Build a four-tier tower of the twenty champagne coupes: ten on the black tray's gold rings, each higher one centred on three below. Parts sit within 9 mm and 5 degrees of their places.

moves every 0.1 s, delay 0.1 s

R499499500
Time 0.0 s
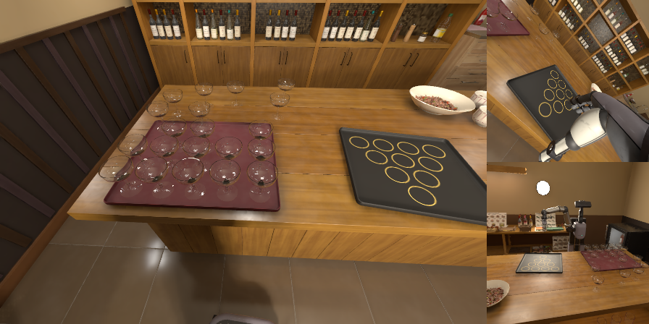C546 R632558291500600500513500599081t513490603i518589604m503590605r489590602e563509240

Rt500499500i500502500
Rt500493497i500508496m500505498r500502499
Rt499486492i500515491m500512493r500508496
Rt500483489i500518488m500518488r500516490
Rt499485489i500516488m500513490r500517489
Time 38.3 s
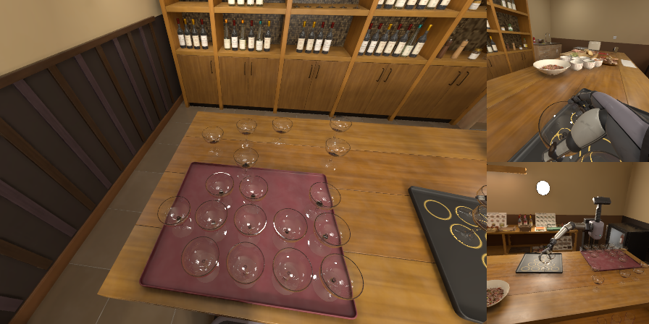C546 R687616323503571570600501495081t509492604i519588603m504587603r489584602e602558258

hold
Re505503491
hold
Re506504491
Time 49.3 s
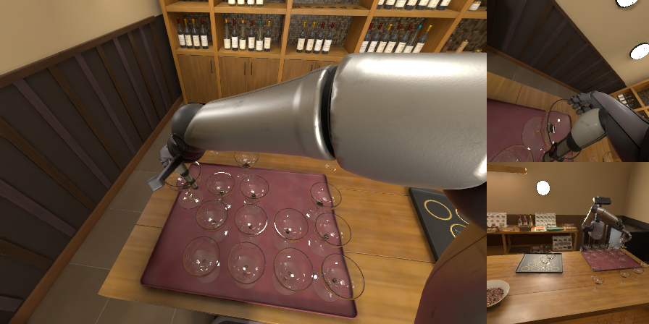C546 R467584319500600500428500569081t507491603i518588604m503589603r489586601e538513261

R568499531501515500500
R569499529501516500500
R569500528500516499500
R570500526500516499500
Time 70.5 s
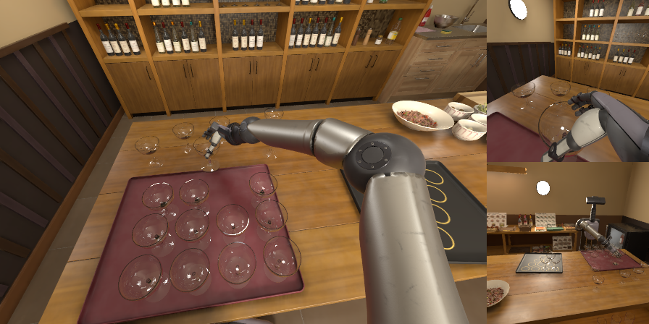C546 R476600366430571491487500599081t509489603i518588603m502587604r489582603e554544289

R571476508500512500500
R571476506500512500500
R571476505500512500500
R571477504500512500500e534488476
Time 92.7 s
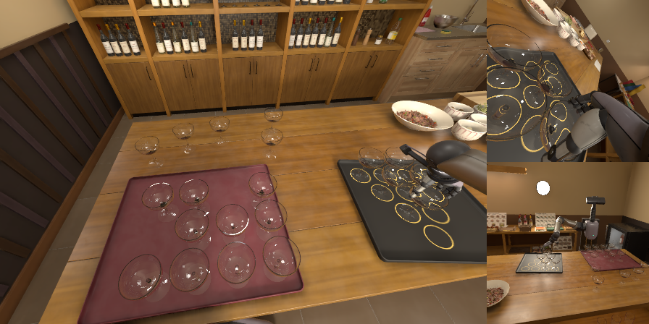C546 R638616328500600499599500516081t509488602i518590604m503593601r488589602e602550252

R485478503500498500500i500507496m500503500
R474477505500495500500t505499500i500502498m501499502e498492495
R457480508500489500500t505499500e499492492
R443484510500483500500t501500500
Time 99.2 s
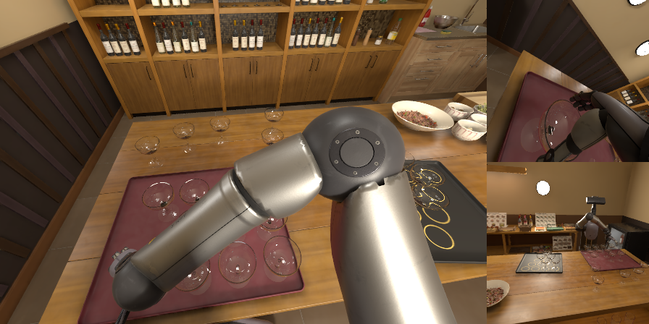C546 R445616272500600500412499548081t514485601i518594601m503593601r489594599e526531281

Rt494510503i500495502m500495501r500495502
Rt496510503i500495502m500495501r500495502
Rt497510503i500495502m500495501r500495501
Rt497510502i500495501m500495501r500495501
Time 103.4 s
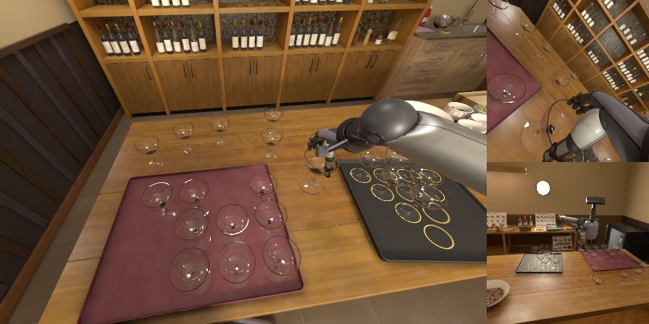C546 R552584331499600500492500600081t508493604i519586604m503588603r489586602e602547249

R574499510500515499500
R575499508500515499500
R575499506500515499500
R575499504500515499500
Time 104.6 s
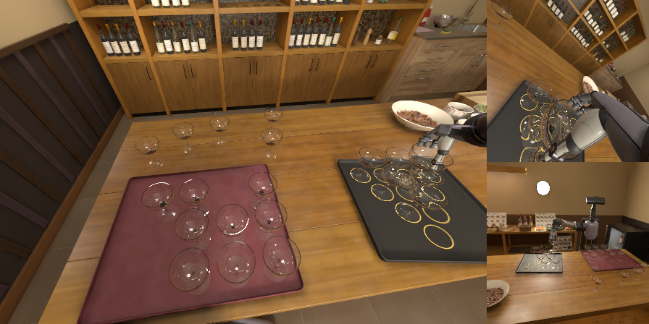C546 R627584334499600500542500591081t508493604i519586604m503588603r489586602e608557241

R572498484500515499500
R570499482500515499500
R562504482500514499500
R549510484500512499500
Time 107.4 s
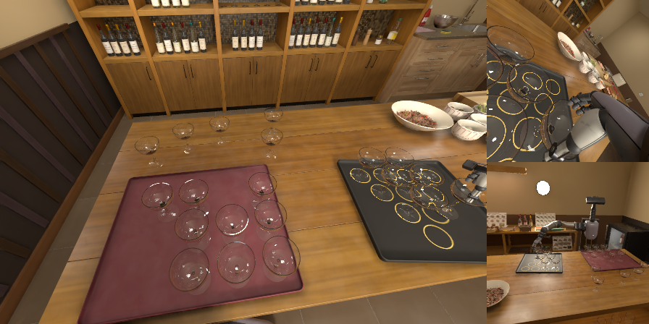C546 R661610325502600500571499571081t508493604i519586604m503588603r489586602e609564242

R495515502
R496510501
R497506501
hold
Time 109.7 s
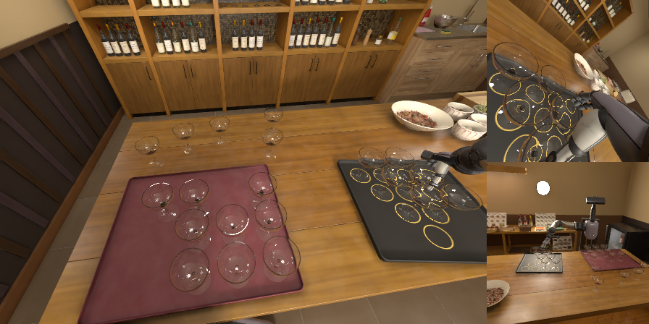C546 R633606338503600500555498584081t512481598i518597599m503597601r490598597e608562243

R424499521500483501500
R424499519500483501500e495494513
R423499517500482500500
R423499516500482500500
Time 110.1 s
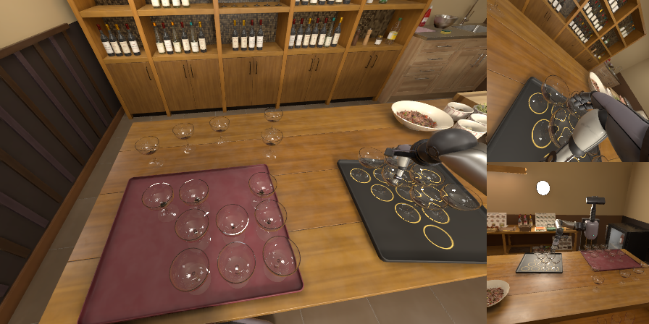C546 R612606343502600501541498591081t512481598i518597599m503597601r490598597e607559246

R422498514500482500500
R422498512499483501500
R421499510499483501500e487489523
R421499508500483501500e486490524
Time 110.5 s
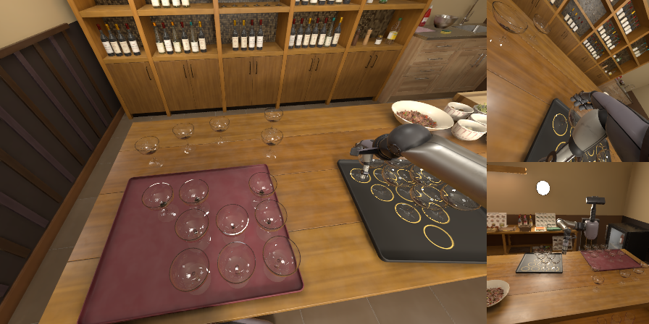C546 R588605348502600501523499597081t512481598i518597599m503597601r490598597e604556252

R421499506500483500500e484491526
R421498504500483500500
R421498502500482500500
R421498501500482501500
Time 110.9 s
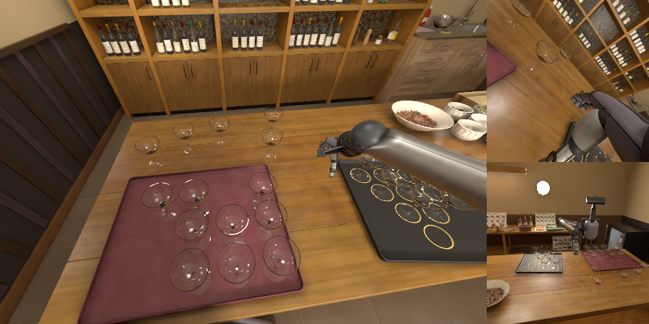C546 R564605350502600501504499600081t512481598i518597599m503597601r490598597e599552260

R421498499500482501500e475490528
R421499497500483501500e473492529
R421499495500483500500e471493529
R421499494500483500500e468493529
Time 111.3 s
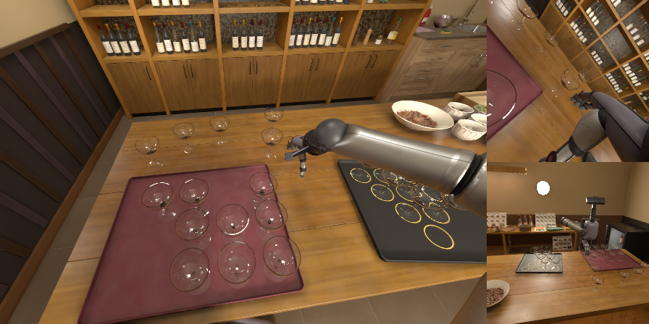C546 R539605350501600501485499599081t512481598i518597599m503597601r490598597e592549269

R421499492500483500500e466493528
R422499490500483501500e464494527
R422499488500483501500e462495526
R422498486500482501500e461497524
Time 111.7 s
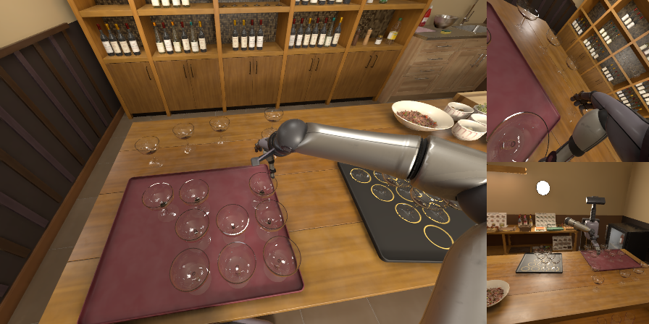C546 R512605347501600501465499594081t512481598i518597599m503597601r490598597e579546280

R422499484499482500500e458498523
R423499482499482500500e456499521
R423499481500483500500e454500519
R424499479500483501500e453502517
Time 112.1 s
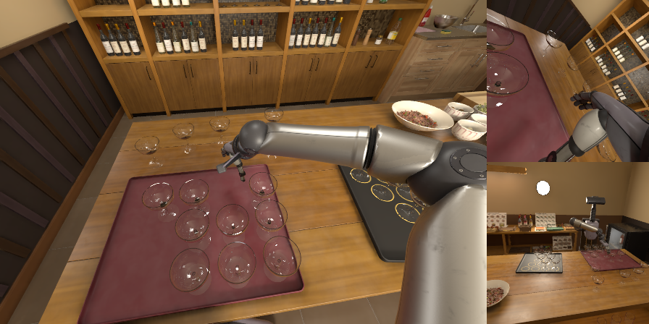C546 R488605342501600500448500585081t512481598i518597599m503597601r490598597e565545287

R424499477500483501500e452503515
R425499475500483501500e451505513
R425499474500483501500e450507511
R427500472500483501500e449508508
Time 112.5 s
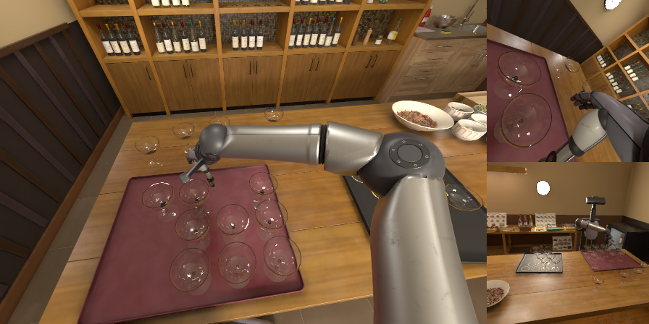C546 R465604335501600500433500574081t512481598i518597599m503597601r490598597e549547291

R429503471500483501500e449511506
R433507471500484501500e450513503
R444509474500486500500e459514501
R458508480500489500500
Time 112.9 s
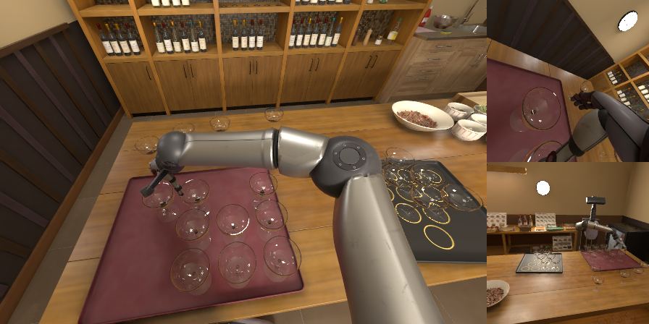C546 R444606327500600500421500561081t512481598i518597599m503597601r490598597e534550293

R475505487
hold
hold
hold
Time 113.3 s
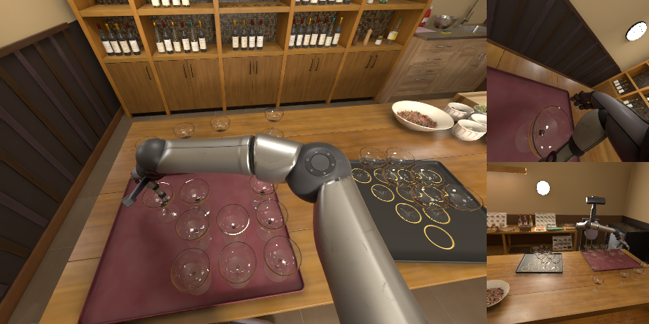C546 R437607324500600500417500556081t512481598i518597599m503597601r490598597e529552293

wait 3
R501501499
hold
hold
R501500500
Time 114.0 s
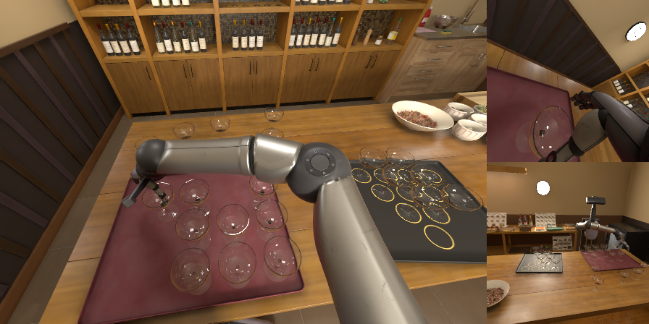C546 R437608324500600500417500557081t512481598i518597599m503597601r490598597e529552293

hold
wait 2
R500502499
R500506499
R500514499
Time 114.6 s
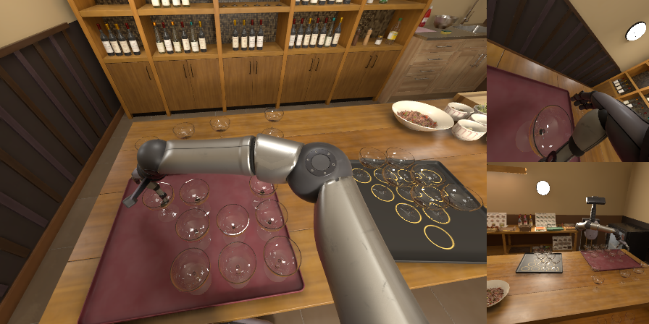C546 R438608324500600500418500557081t512481598i518597599m503597601r490598597e529552293

R500520499
R500521499
R500518499
hold
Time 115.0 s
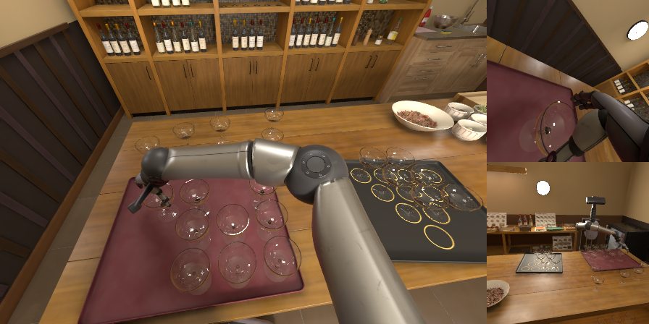C546 R438614324500600500417500557081t512481598i518597599m503597601r490598597e529554293

hold
hold
hold
Rt501499501i500498502m500498502r499498502
Rt502503502i501495502m500495501r499495502
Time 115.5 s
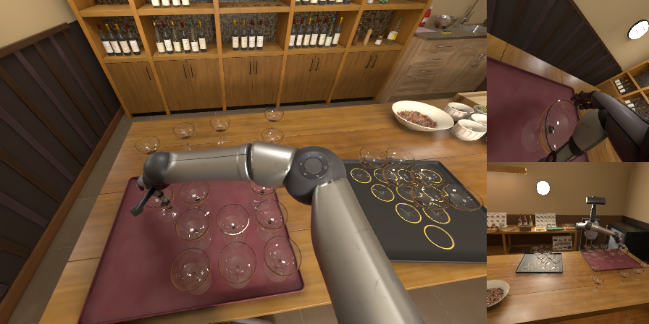C546 R438616324500600500418500557081t512481599i518597600m503597601r489598598e528555293

Rt502508504m500495501r499495502
Rt498507503i501495502m500495501r500495502
Rt496511504i500495502m500495501r500495502
Rt495511503i500495502m500495501r500495502
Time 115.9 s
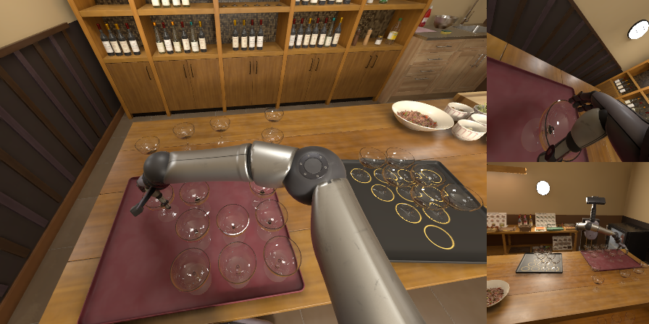C546 R438616324500600500418500557081t513487602i519592602m503592602r489593600e528555293

Rt497512503i500495502m500495501r500495501
Rt496513502i500495501m500495500r500495501
Rt497513502i499495501r500495501
Rt498513502r500495501
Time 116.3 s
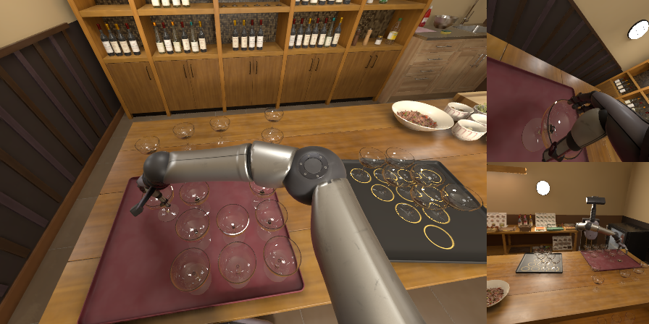C546 R438616324500600500418500557081t508493604i519587603m503589603r489588601e528555293

Rt500513502m500495501
Rt501513502
R499500500t501511502r501495501
hold
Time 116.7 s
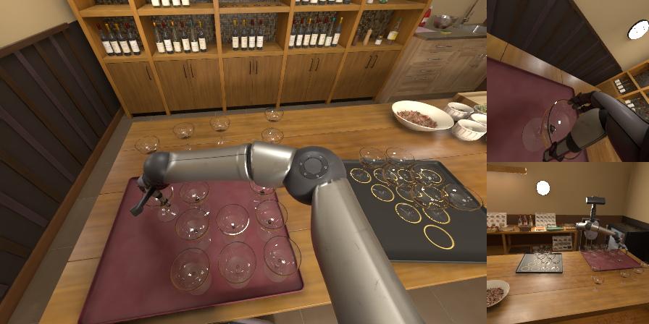C546 R438616324500600500418500557081t509494604i518587603m503589603r488588601e528555293

R499496500
R500489500
R500475500500502500500e504492498
R502458500500507500500
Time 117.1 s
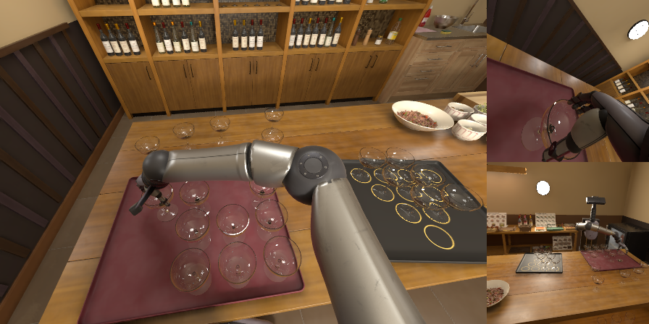C546 R438613324500600500418500557081t509493604i518587603m503588603r488587601e529554293

R503443500500513500500
R505433501500518500500
R507435501501519500500e501466485
R511444503501518500500
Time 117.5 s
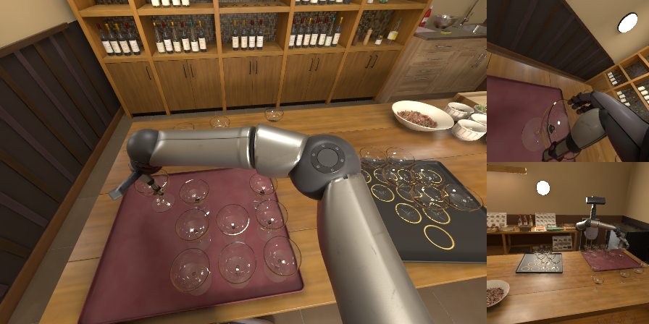C546 R439598324500600500426500567081t509493604i518587603m503588603r488587601e529547291

R521459506500516500500
R533474512500516500500
R548486516500518500500
R560493519500521500500e541486494
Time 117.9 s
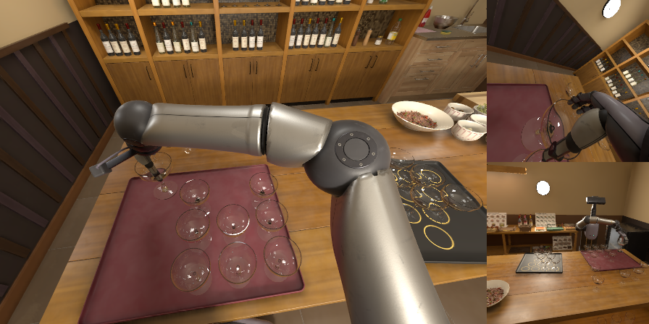C546 R446585327500600500439500580081t509493604i518587603m503588603r488587601e532539287

R567496520500523500500e546488493
R571498519500523500500e547490491
R573499518500524500500e546490489
R574499516500524500500e545491487
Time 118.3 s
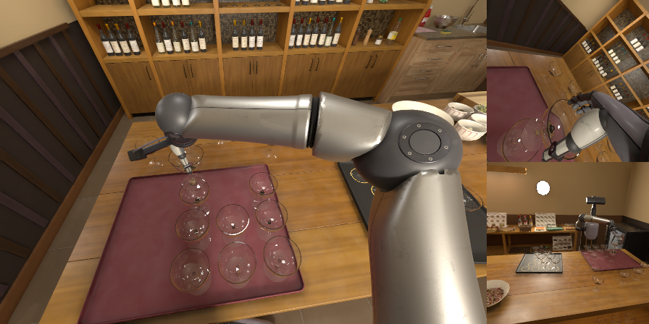C546 R466584333500600500460500592081t509493604i518587603m503588603r488587601e545535285

R574499514500524499500e544493485
R574499512500524499500e542495483
R574499510500524499500e541497482
R574499508500524499500e540498480
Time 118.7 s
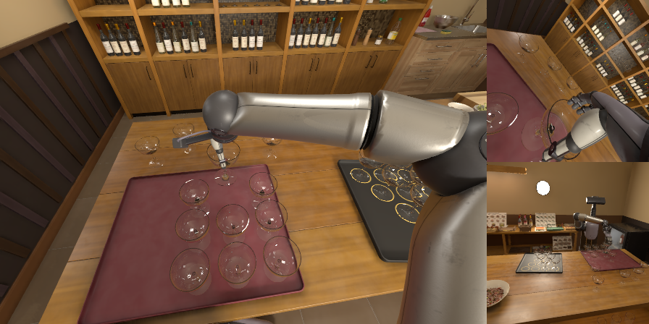C546 R492584339500600501489499599081t509493604i518587603m503588603r488587601e562532279

R574499506500524500500e539499479
R574499504500524500500e537500478
R575499502500524500500e536502477
R575499500499524499500e535503477
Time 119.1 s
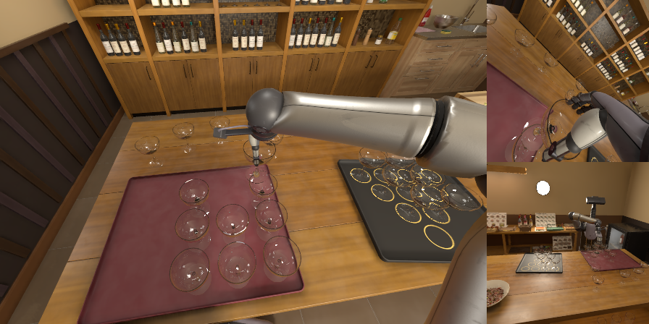C546 R513584340499600501512499599081t509493604i518587603m503588603r488587601e571532274

R575499498499524499500e533505476
R574499497500524499500e531506476
R574499495500524499500e530508475
R574499494500524499500e529509475
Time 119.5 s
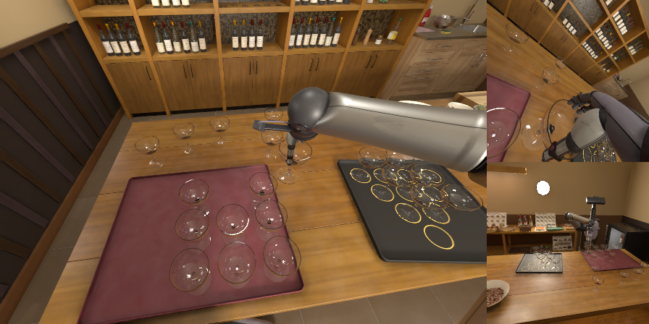C546 R540584340500600500540500592081t509493604i518587603m503588603r488587601e585534265

R574499492500524499500e527511475
R573499490500524500500e526512475
R573499488500524500500e524512474
R572499486500524500500e523513475
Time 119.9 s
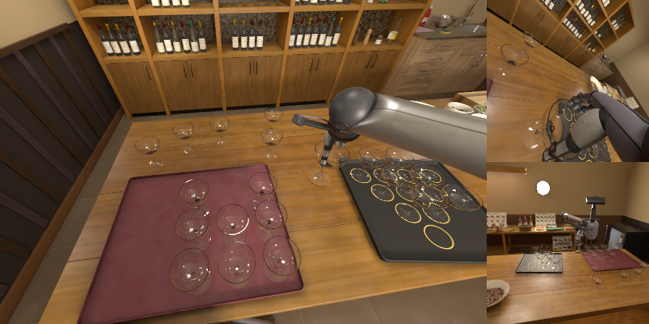C546 R560584338500600500560500580081t509493604i518587603m503588603r488587601e591536259

R572499484499524499500e521514476
R572499482499524499500e520516476
R572499480499524499500
R571499479500524499500
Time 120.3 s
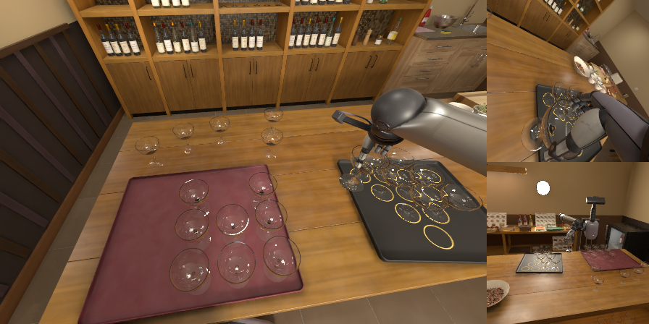C546 R586584332500600500580500559081t509493604i518587603m503588603r488587601e600542249

R570499477500524499500
R570499475500524499500
R569499473500524500500
R569499472500524500500e511518483
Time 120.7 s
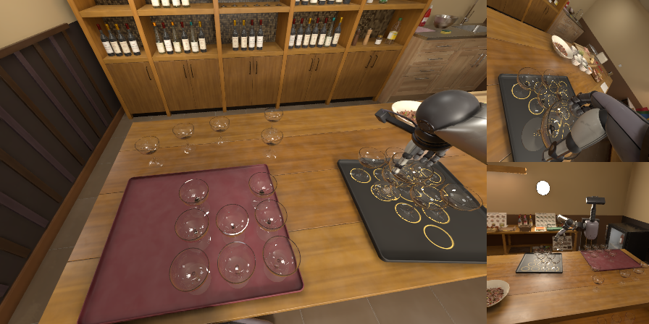C546 R609584325500600500593500537081t509493604i518587603m503588603r488587601e604547242

R568499470500524499500e510518485
R567499468499524499500e509517487
R565499467499524499500
R563499466500523499500
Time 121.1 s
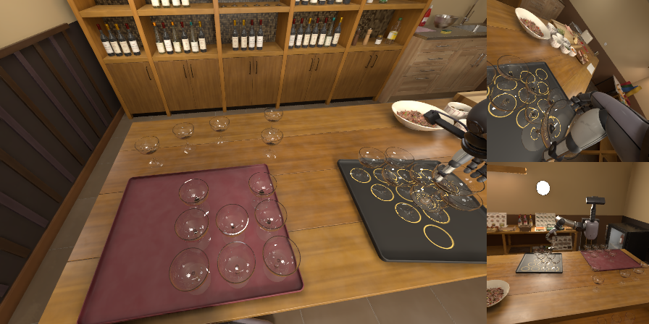C546 R631584316500600500599500511081t509493604i518587603m503588603r488587601e607552237

R555504469500521499500
R543511475500518499500
R530523482500516500500
R520537487500517500500
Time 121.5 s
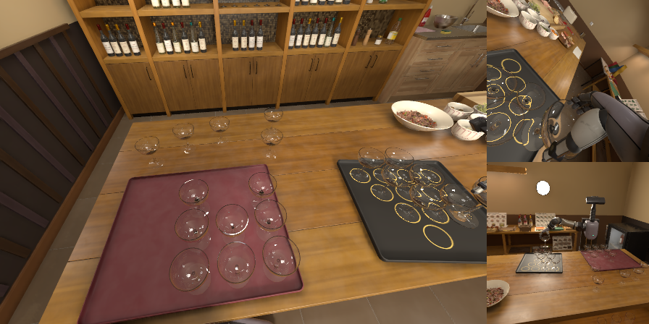C546 R645586308500600500600500492081t509493604i518587603m503588603r488587601e608555235

R513544491500516500500
R509542493499515499500
R506530495500510499500
R502517497500506499500
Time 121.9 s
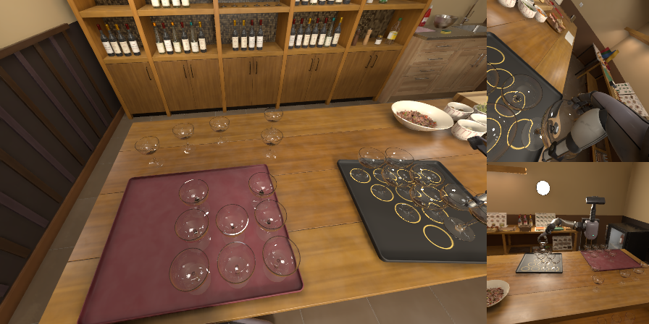C546 R650600305500600500597500474081t509493604i518587603m503588603r488587601e609558236

hold
hold
hold
hold
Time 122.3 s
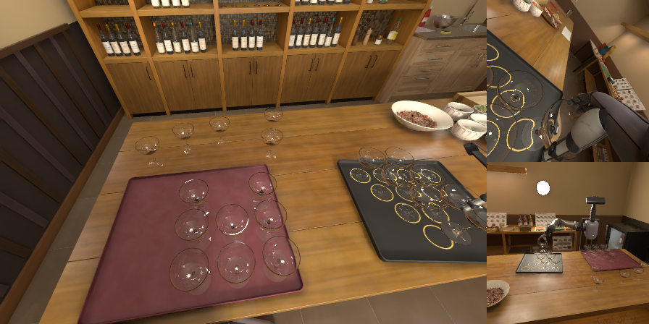C546 R651603304500600500596500472081t509493604i518587603m503588603r488587601e609559237

hold
hold
R498497500
hold
hold
R498498500
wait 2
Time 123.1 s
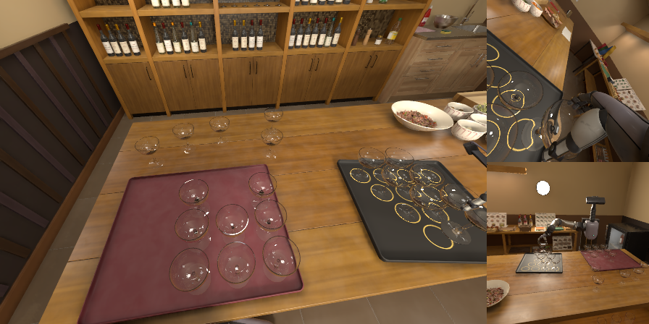C546 R650602305500600500596500472081t509493604i518587603m503588603r488587601e609559237

R498507501499500500500
R497514502498500499500
R498521503
R498524504
R499524504e500506507
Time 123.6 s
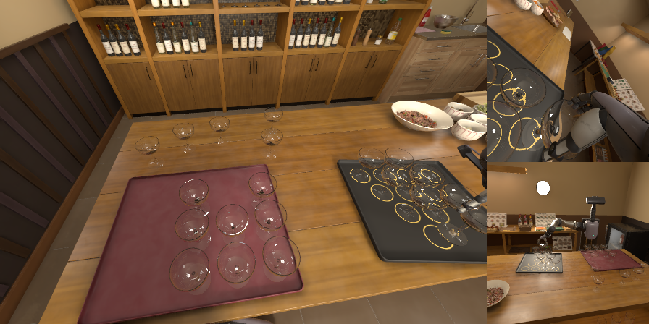C546 R650606305501600499596499472081t509493604i518587603m503588603r488587601e609559238

R499523505e500506508
R499519505
R499515504
R498510502
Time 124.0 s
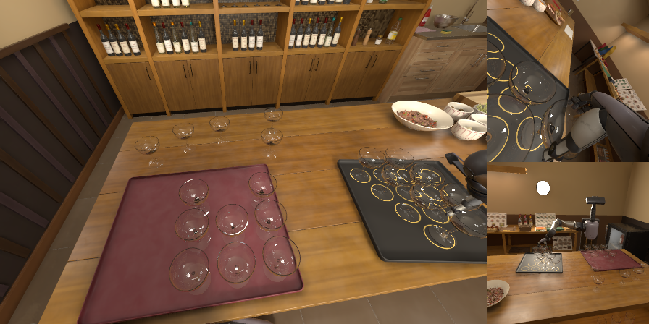C546 R650613307501600498596498472081t509493604i518587603m503588603r488587601e608560240

R498506501
hold
hold
hold
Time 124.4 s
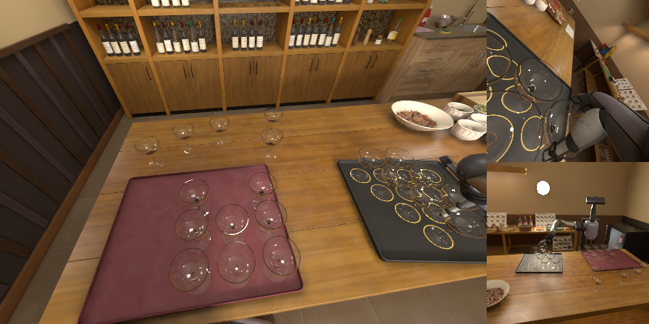C546 R650616307501600498596498472081t510493604i518587603m503589603r488587601e608560241

Rt500506501i500498500m500498500r500498501
Rt500499500i500499500m500500501r500500501
R500499499t500498500i500502500m500502500r500501500
R500498499t500497500i500503500m500503500r500503500
R501497499t500498499i500504500m500504499r500504499
R501495499t501495498i500507497m500506498r500507497
R500492499t502489494i499509495m500508496r501509495
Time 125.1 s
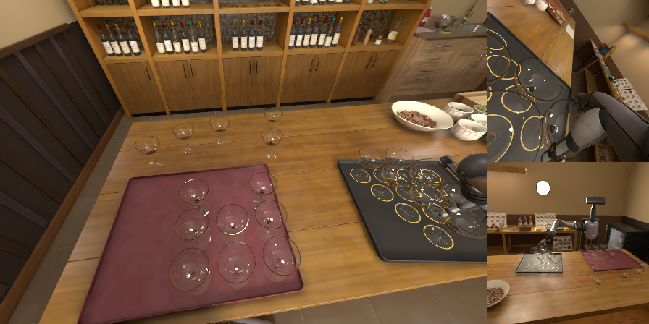C546 R650616307501600498596498472081t510490603i519591603m503592603r488591602e609560241

R499487500t502492496i499506497m500505498r501506496
R499481500t500495497r501503498
R499475500t501499500i500499500
R499474500501500501500t502500500
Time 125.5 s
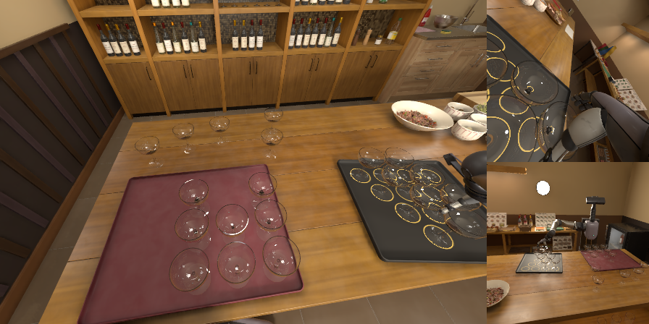C546 R651613307501600498596498472081t512481599i518599599m503598600r489598597e608560241

R499477499502500501500t500501500i500499500
R499485499t501500500
R499491499
hold
